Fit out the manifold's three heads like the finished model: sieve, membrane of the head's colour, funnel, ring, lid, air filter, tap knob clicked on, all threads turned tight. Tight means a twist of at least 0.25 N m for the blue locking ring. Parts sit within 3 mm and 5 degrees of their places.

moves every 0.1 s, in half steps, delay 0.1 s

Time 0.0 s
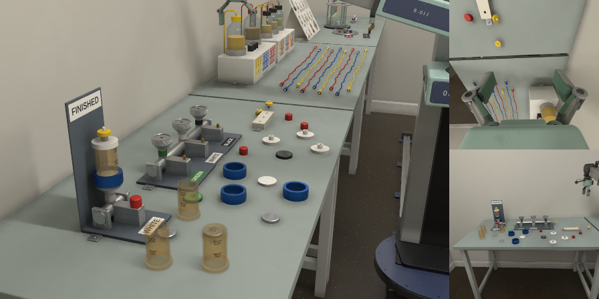C522 R511568694500600500405500533096e534518686

hold
R499498485
R499494461
R498490426
R499486392
R499482367
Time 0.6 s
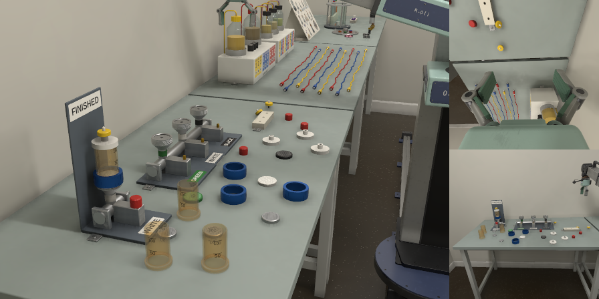C522 R511567684500600500405500533096e534516677

R500480353
R499484351
R498494355
R499510382
R500526416
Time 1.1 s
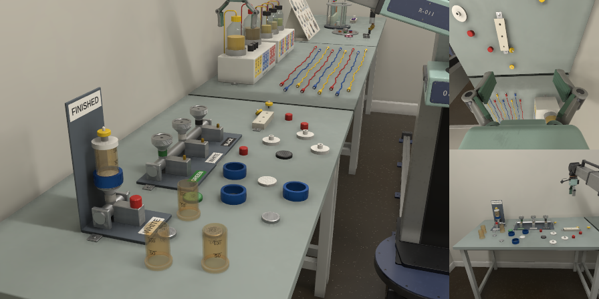C522 R511564654500600500405500532096e534515651

R499528455
R500520480
R499508494
hold
hold
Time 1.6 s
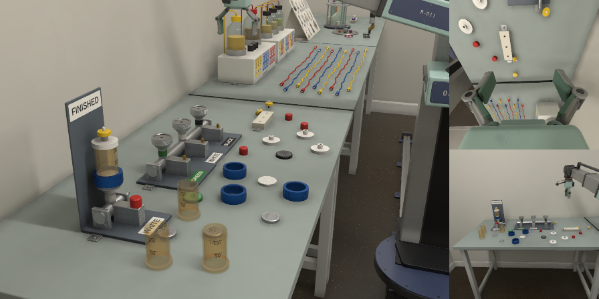C522 R510568648500600500405500533096e534518646

B501500500
B509500500
B522500500
B537500501
B548500501
B556500501
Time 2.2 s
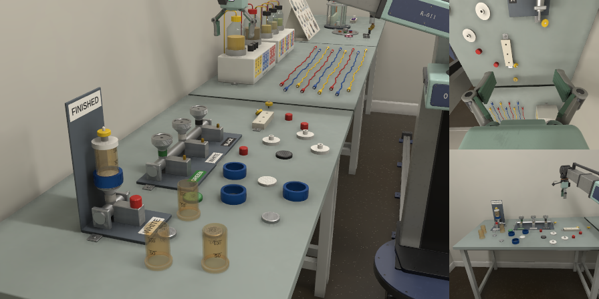C522 R506568635500600500405500532096e530518633

B560500501
B561500502
B557500501
B548500501
B536500501
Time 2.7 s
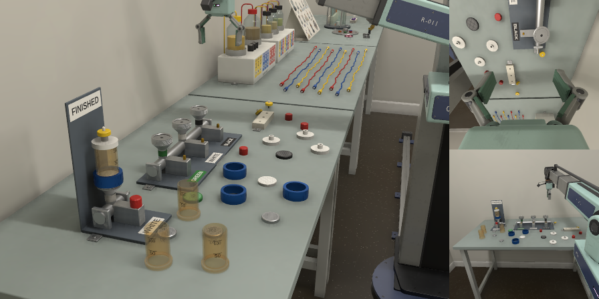C522 R496568605500600500405500532096e520518603

B522500501
B509500500
hold
hold
hold
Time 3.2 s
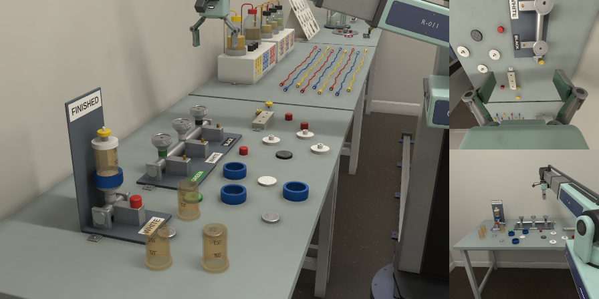C522 R494568600500600500405500532096e518518598

hold
R501502496500500500464
R507508477500506500500
R516518452500512500500
R527532416500524500500
R535542389500536500500
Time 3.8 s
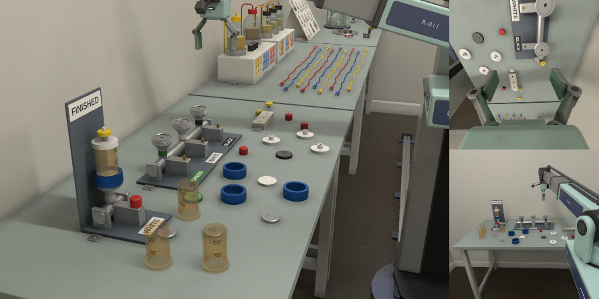C522 R496570595500600500407500536065e520520592

R541550368500548500500
R543552358500556500500
R546554354500564500500
R546554352500568500500
R546556352498572500500
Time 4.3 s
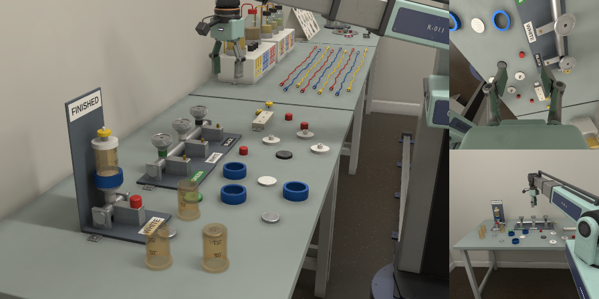C522 R505580566500600501426500568060e530530566

R546556354498574500500
R546554354498576502500
R546554354500578500500
R546554354500576500500
R546554354498574500500
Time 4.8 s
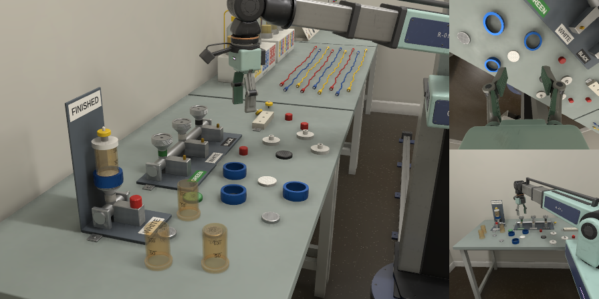C522 R514592535500600501473499596060e539540539

R546554354498568500500
R546554354498564500500
R542560362498556500500
R538564375498548500500
R529566408498536500500
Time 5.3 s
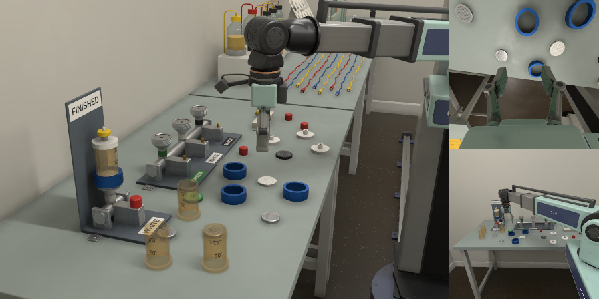C522 R524604505500600500519500598060e546551514

R518558442500524500500
R509540473500514500500
hold
R501506496
hold
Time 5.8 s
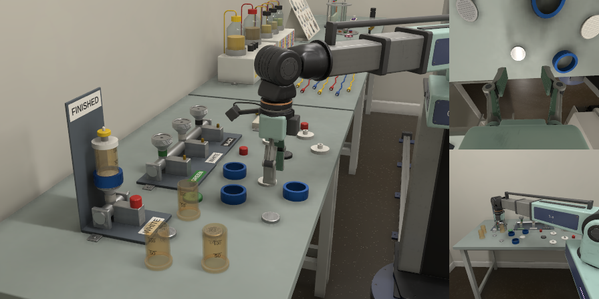C522 R527614495500600500534499594060e548557507

hold
hold
R497516495
R494534489
R493556482
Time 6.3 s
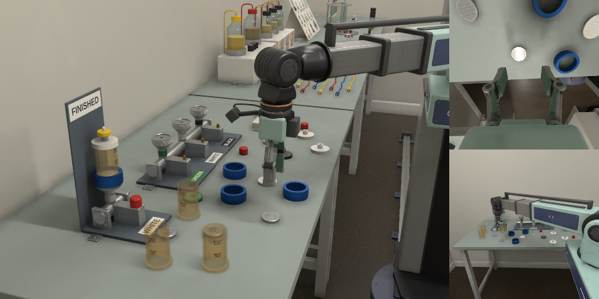C522 R527616494500600500534500594060e548559507

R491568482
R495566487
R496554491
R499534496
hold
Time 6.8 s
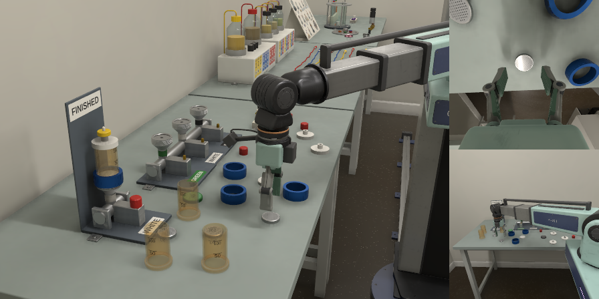C522 R525628491500600500534500594060e546570504

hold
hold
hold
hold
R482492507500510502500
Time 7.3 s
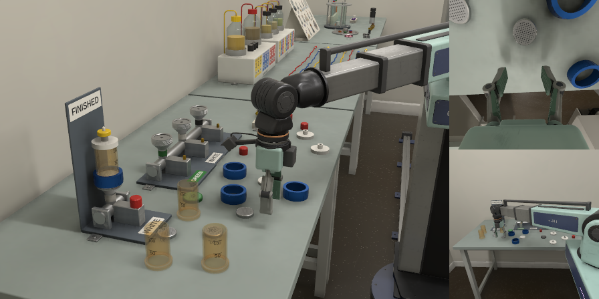C522 R525629491500600500534500594060e546570504

R464486515500522502500
R440482525500540500500
R429486528500550500500
R438502526500548500500
R457516520500536500500
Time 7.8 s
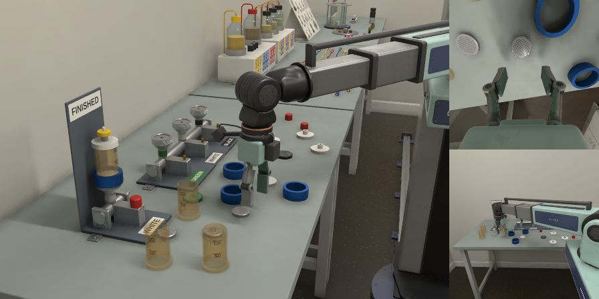C522 R514626495500600500557500582060e536568508

R478518510500520500500
hold
hold
hold
R493518503
R489534504
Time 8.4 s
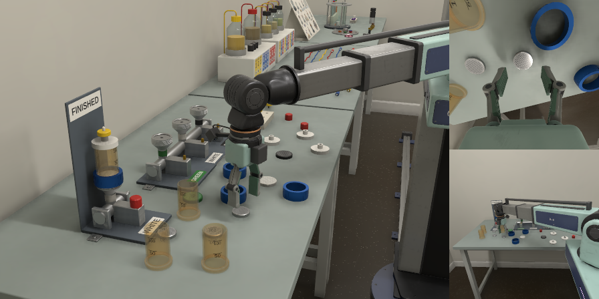C522 R512629497500600500564500577060e533571509

R487544505
R491538504
R496524501
hold
hold
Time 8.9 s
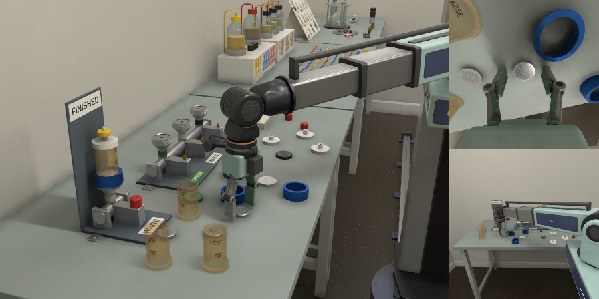C522 R510636498500600500564500577060e532577509

hold
R500500500500500500475
R500502500
hold
hold
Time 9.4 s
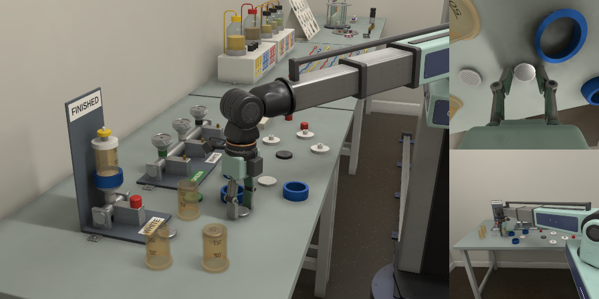C522 R510636497500600500564500577039e532577509

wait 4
R500476502
R496452507
R489424526
R477414551500498500500
R466418575500496500500
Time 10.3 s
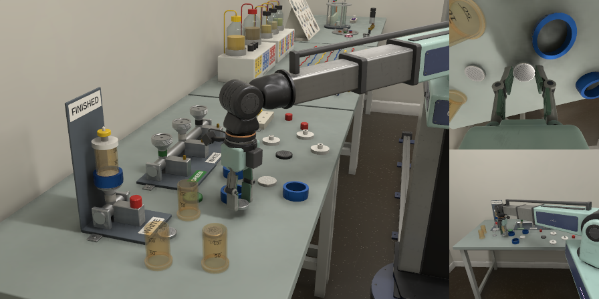C522 R509628500500600500564500577038e530568512

R459428592500496500500
R455444601500494500500
R452454607
R451460610500494500500
R449460610502494500500
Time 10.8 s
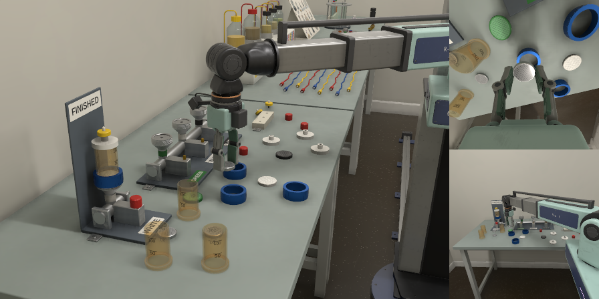C522 R500614520500600499561500579038e522557531

R451460610502494500500
R449462610502494500500
R451462610500494500500
R451462610500494500500
R451462610500494500500
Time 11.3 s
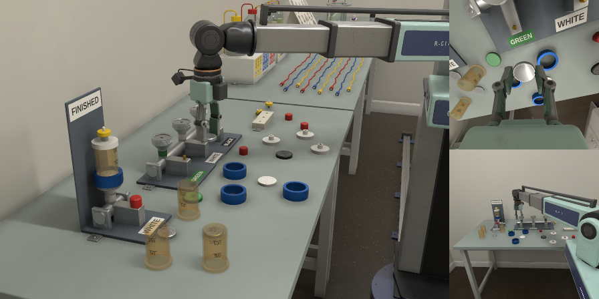C522 R489606543500600500557500582038e512550551

R449462610502494500500
R449462610502494500500
R451464609
R454474607500496500500
R455488599
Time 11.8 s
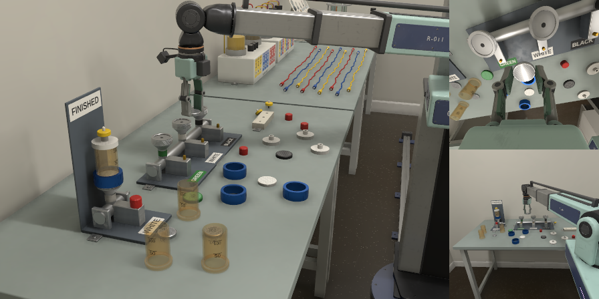C522 R478598566500600500554500584038e502543571

R466512575
R479528545500498500500
R492528519
hold
R500506502
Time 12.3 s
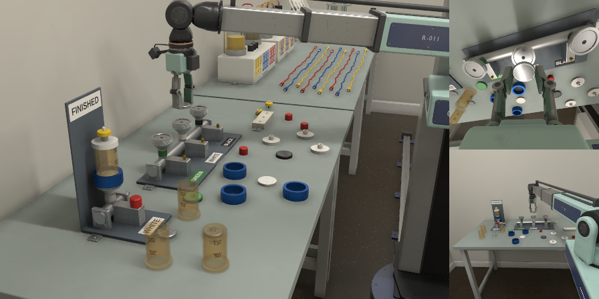C522 R473601579500600500553500585038e498546580

hold
hold
R494512499
R490522498
R488534498
